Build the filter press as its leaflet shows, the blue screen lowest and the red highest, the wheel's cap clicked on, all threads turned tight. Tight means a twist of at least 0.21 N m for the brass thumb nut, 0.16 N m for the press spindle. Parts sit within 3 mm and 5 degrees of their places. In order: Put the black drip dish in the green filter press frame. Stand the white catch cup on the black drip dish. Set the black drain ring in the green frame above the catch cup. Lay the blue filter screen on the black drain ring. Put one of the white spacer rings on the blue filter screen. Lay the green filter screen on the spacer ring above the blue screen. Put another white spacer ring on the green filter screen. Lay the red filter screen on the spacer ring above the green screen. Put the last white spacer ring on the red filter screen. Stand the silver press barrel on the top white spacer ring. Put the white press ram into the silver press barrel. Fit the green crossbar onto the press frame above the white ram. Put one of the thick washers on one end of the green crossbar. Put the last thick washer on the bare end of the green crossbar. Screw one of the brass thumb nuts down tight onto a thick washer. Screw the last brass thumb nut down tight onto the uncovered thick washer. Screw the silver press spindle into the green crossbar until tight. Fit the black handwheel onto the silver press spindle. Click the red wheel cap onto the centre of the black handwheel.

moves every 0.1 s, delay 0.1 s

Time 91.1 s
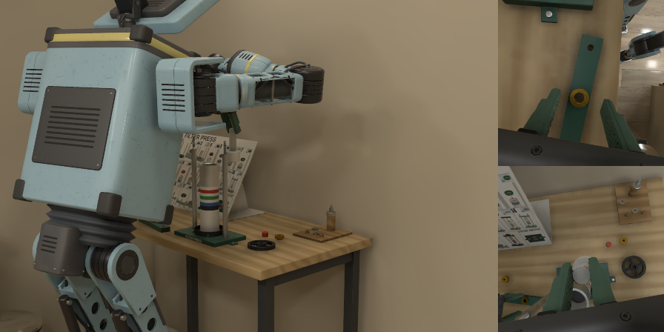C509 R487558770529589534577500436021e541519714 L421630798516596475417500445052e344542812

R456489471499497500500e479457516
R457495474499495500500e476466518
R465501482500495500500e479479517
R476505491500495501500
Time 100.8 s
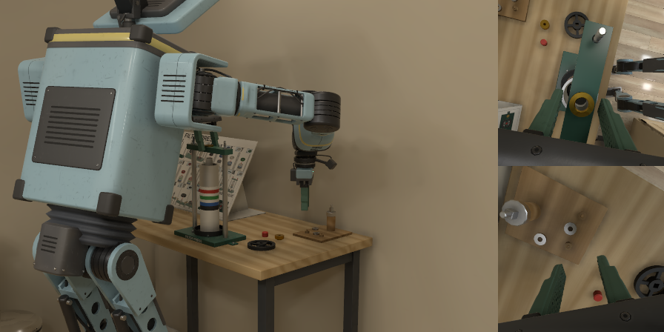C509 R545619765503600499484500401042e550537693 L470572765521596479428500431046e391514812

R512506502501523500500 L490476501500493501500
R512507501500523500500 L480484501501486501500
R511507502500523501500 L470494502501479502500
R511509502501522500500 L462503503501473502500
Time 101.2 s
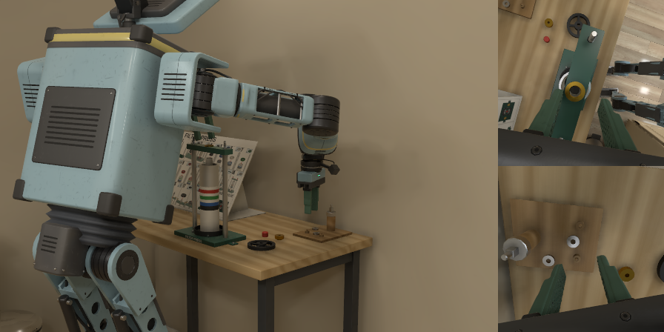C509 R550622766501600499452500412042e549539694 L466563764522596482436500423046e387508813

R509516501501518500500e497506505 L460510507501470503500
R506520501500512500500 L462513511501469503500
R503513501500506500500 L466518517501469503500e471496504
R501505500500502500500 L469521523501469504500e473502504
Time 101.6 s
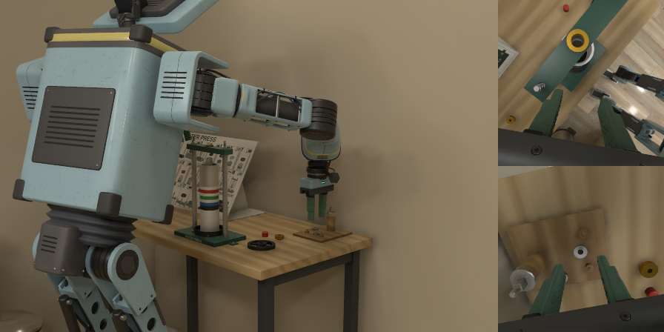C509 R554628767501600500430500429042e548542696 L450566766524597493473499404046e374505815

L473522527500469504500e474508504
R500499500 L475524530500469504500e476512503
L477527532499469504500e475514503
L478527533499469504500
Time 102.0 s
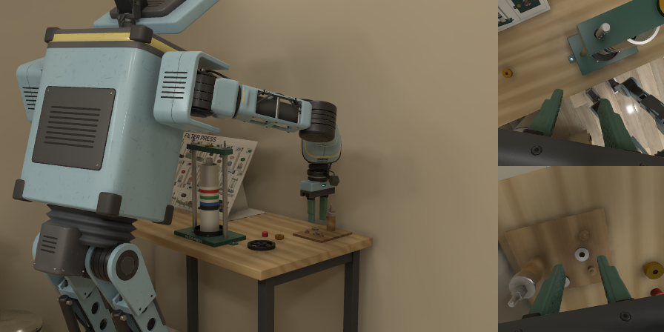C509 R554629767501600500429500430042e548543696 L437576777520598503519499402046e362508816

L480528534499469504500
L482528535499469504500
L484528537498469503500
L484529537497469503503e484513499
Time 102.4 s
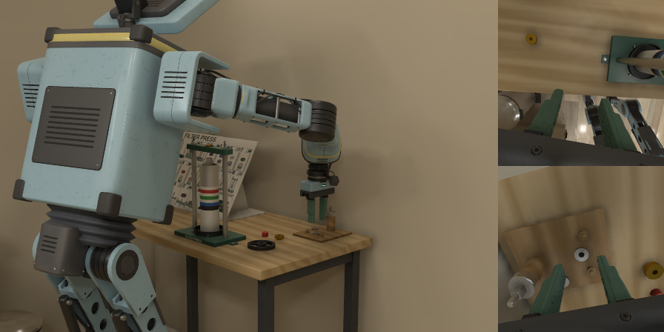C509 R554629767501600500429500430042e548543696 L428588791512599508562499421046e353515816

L485530538497470503500
L486529538497470503500
L487530540496469502500
L489529540495470502500
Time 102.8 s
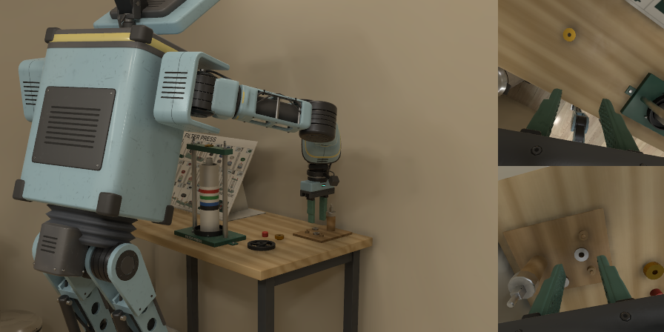C509 R554629767501600500429500430042e548543696 L420601807504600506590500457049e346522815

L491526536496474501500
L493520528497479501500
L496512516498488500500
hold
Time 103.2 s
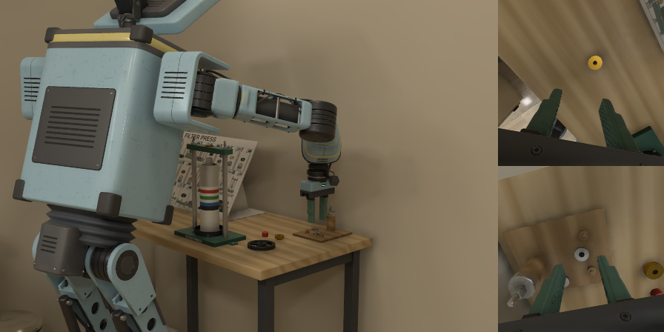C509 R554629767501600500429500430042e548543696 L415612822500600500600500495049e345528815

hold
hold
hold
R500510500
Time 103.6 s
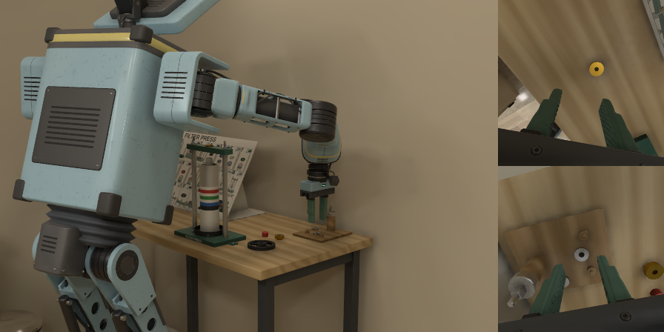C509 R554629767501600500429500430042e548543696 L415613823501600500600499498049e344528815

R500519500
R500522500
R500518500
R500514500
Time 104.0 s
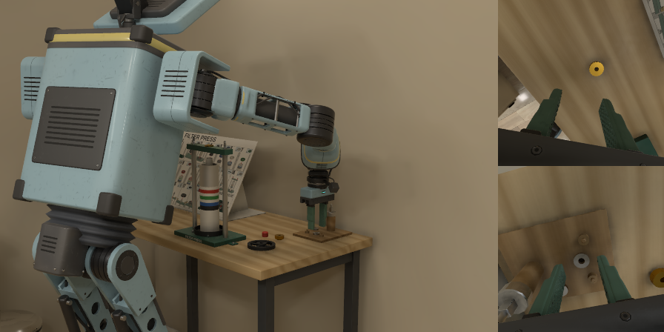C509 R554635767501600500429500430042e546547697 L415613823501600500600499498049e344528815

R500509500
hold
R500501500
R500500500500500500460
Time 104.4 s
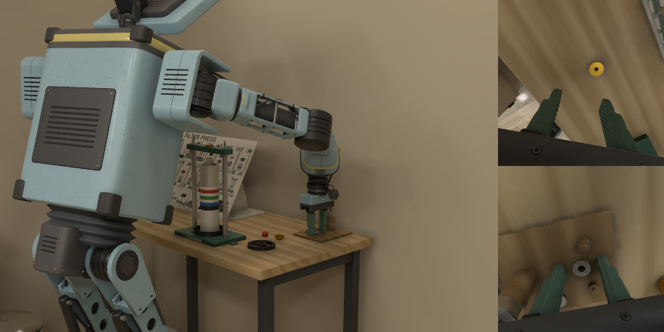C509 R554640767501600500429500430042e545549698 L415613823501600500600499498049e344528815

R500500500500500500460
R500500500500500500460
hold
hold
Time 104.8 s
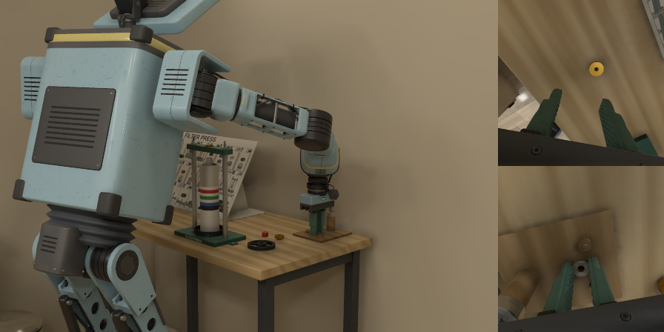C509 R554640767501600500429500430020e545549698 L415613824501600500600499498049e344528815

hold
R500498500
R499486500
R496472501e507482494
R486462503
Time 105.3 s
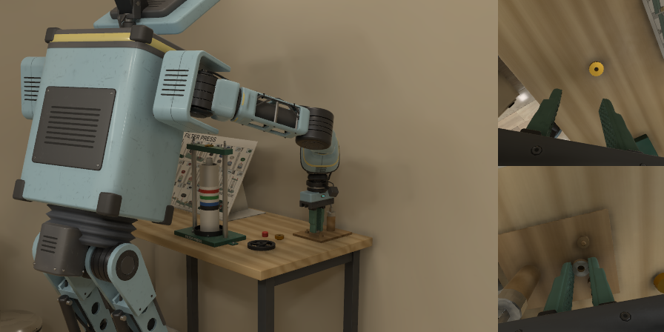C509 R554636767501600500429501430020e546548698 L415613824501600500600499498049e344528815

R475460505500499500500
R468462507 L499501500
R464463508499499500500
R461465508499499501500
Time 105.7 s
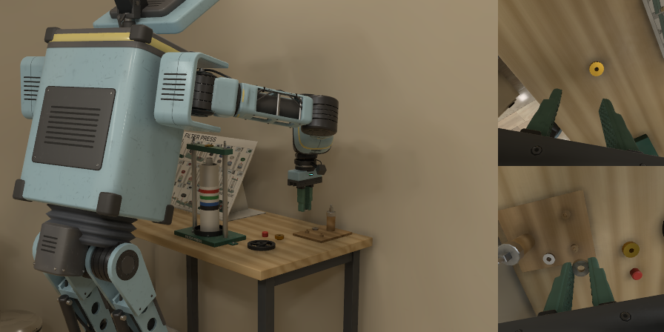C509 R543619769501600500429501429020e549539695 L415613824501600500600499498049e345528815

R460465508500499501500e500483509
R460465508500499501500
R460465508
R460466509499499500500
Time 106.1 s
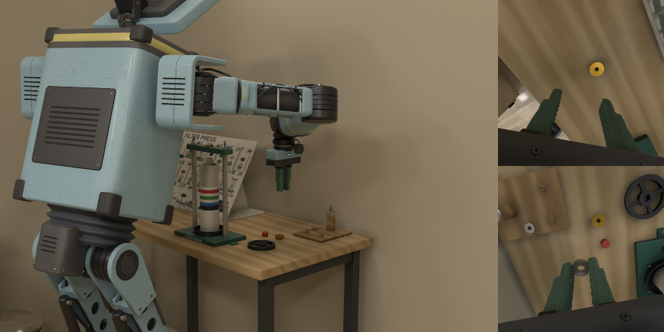C509 R525604771501600500430501428020e549532698 L415613824501600500600499498049e344528815

R461466509
R460466509
R460466508e491483521
R459467508e489482522 Le502497501
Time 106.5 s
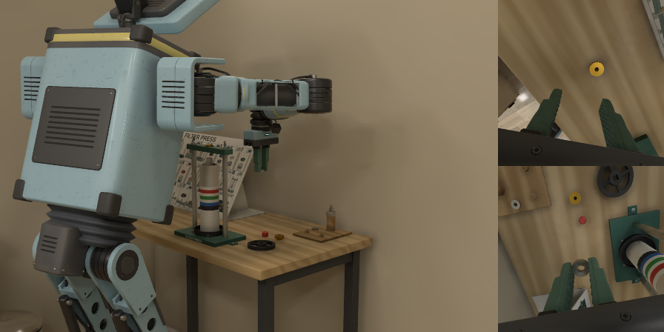C509 R508589775501600500431501428020e546527706 L415613824501600500600499498049e344528815

R459468509e487483523
R459468509
R458469508
R457469508500501500500
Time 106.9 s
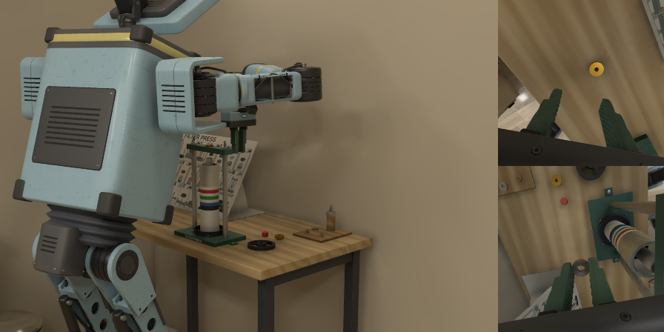C509 R490575777501600500431501428020e540519716 L415613824501600500600499498049e345527815

R456471508
R455474509500501501500
R453478508e473484525
R454483507500501500500
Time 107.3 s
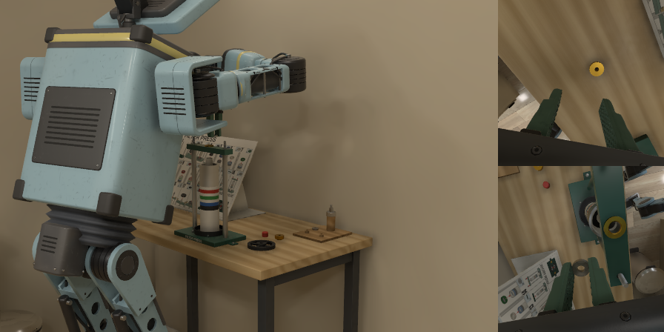C509 R471563780501600500429501429020e530513727 L415613824500600500600500498049e345527815

R457489507
R468499505500501500500
R481505503
R492505501
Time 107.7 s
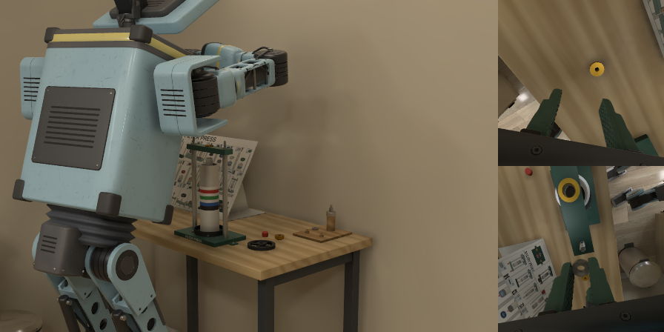C509 R455560782502600500428501430020e517509736 L415613824501600500600499498049e345527815

hold
hold
hold
R504501496
R507501492
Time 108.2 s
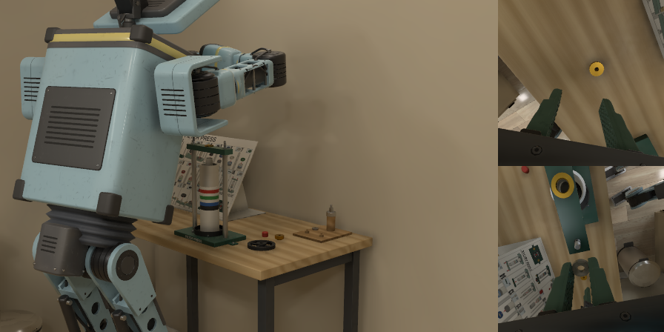C509 R453561782501600500428501430020e516509737 L415613824501600500600499498049e345527815

R508501491
R507501493
R505503495
R502505497
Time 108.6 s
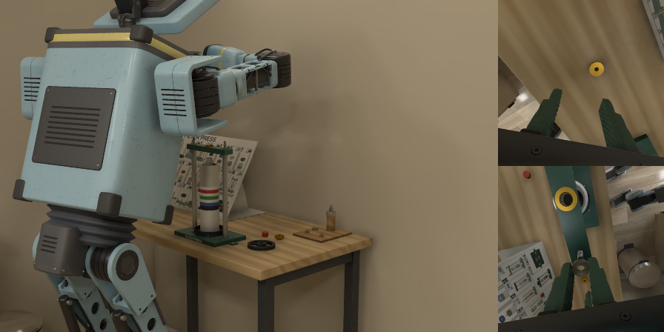C509 R457561779501600501428501430020e520510734 L415613823501600500600499498049e345527815

R501505499
R500504500
R500505500
R500506500
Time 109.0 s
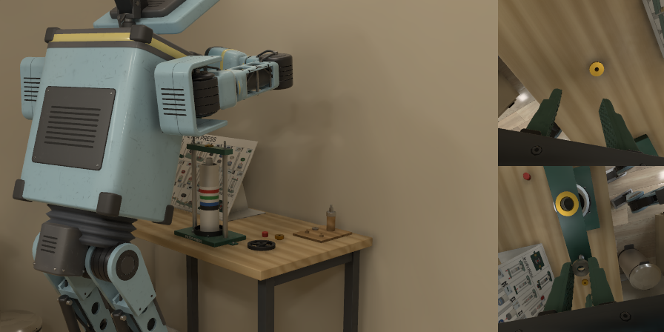C509 R457563778501600500428501430020e521511734 L415613824501600500600499498049e345527815

R500504500
hold
hold
R500507500
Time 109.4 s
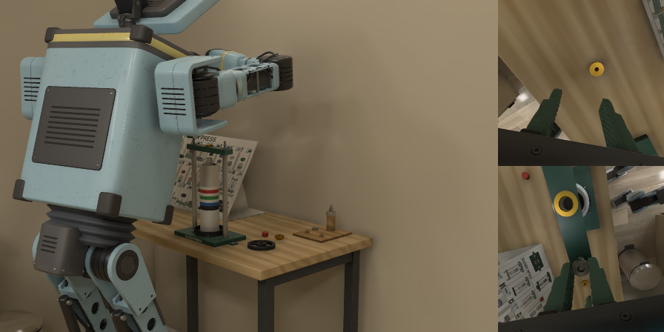C509 R457565778501600500428501430020e521512734 L415613824501600500600499498049e345527815

R500513500
R500513500
R500507500e501500499
R500503500
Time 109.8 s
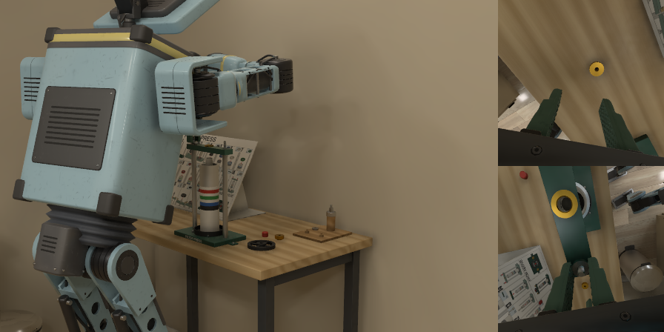C509 R457569778501600500428501430020e521514734 L415613824501600500600499498049e345527815

R500501500501500500515
hold
hold
hold
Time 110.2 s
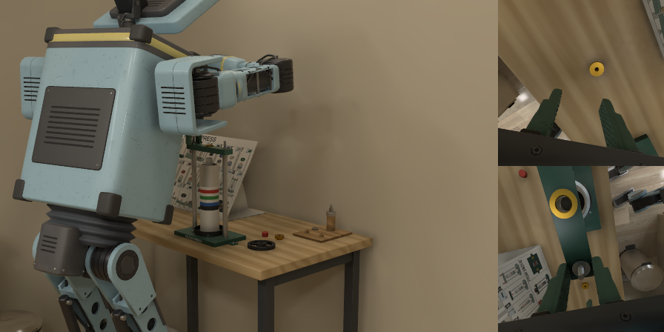C509 R457570778501600501428501430035e521514734 L415613824501600500600499498049e345527815

R501498500
R501487500
R503476499
R508476498500498500500
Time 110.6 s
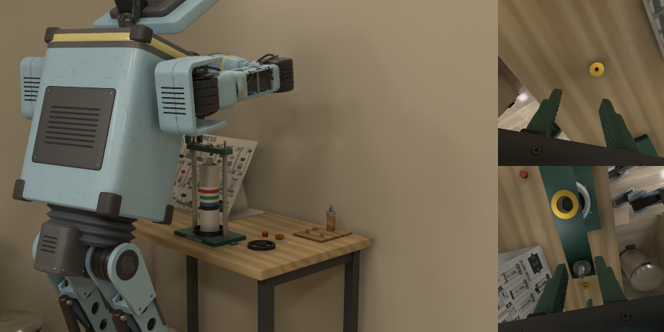C509 R457568778501600501428501430035e521513734 L415613824501600500600499498049e345527815

R515486497499497500500
R525498497499496500500
R534509497500495500500
R542518497
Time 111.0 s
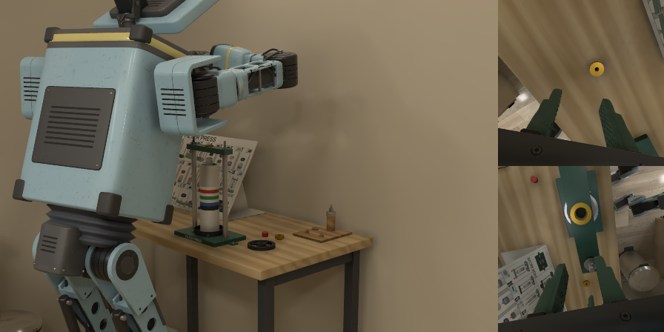C509 R464561777501600501431501427035e525510730 L415613824501600500600499498049e345527815

R545523499500498500503e524512476
R546526500e521512476
R546527500e519514477
R545527500e517515478
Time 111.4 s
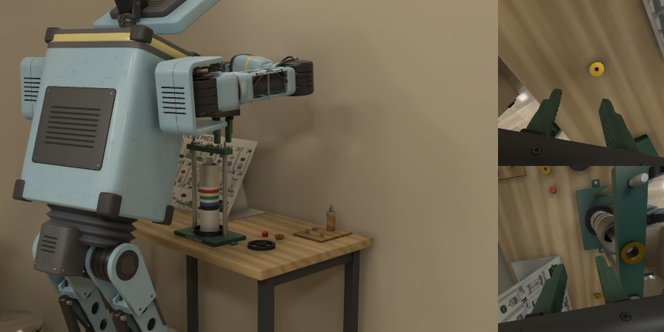C509 R483570778501600500434501425038e535516721 L415613823501600500600499498049e345527815

R544529500e514516480
R544528500500501500500e512514481
R543529499e510514482
R543531500500502500500e509515484
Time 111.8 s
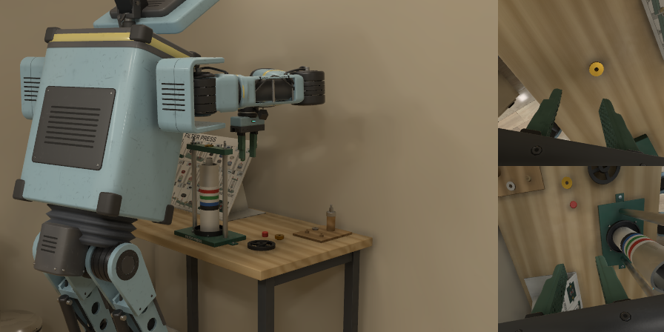C509 R502582778501600500434500425038e542522712 L415613824501600500600499498049e345527815

R543530500501502499503e507513486
R543531500500502499500
R542530501500502500500
R542532501500502500500
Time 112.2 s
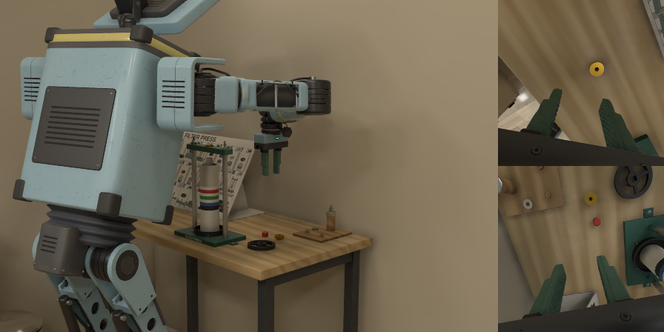C509 R520595779501600500432500427041e545529707 L415613824501600500600499498049e345527815

R542533501501502500500
R541533501
R540533502500502499500
R538535503
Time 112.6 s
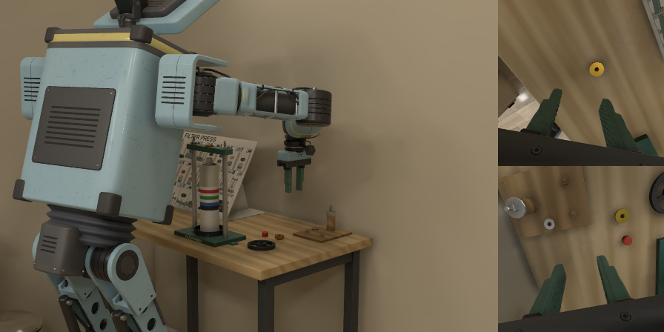C509 R539610780500600500430500428041e545536705 L415613824501600500600499498049e345527815

R534537503e490517512
R525534502501501500500e489516512
R515528501e490514510
R507517501e494509506
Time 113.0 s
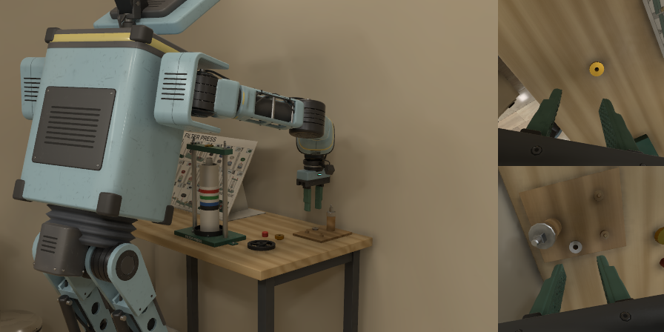C509 R553625781500600499429500430041e541544710 L415613824500600500600500498049e345527815

R501507501500500499500
hold
hold
R500509499
